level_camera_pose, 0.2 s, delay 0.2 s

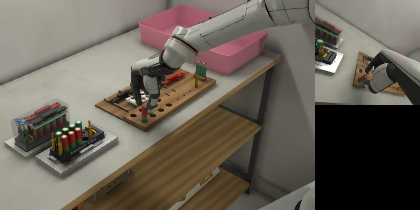R -12 744 1168, -2 100 3, -56 -4 83, 14, tips 22 42 176, 25 93 178, 6 62 105, -14 57 94, -30 56 85. Camera 1604, 2 54 84, 100 -4 0
R497686542498600503444496583014t500500500i500500500m500500500r500500500l500500500

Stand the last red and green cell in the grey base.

R497687542497600504444496583013t499500500i500499500m498500500r500500501l501500499
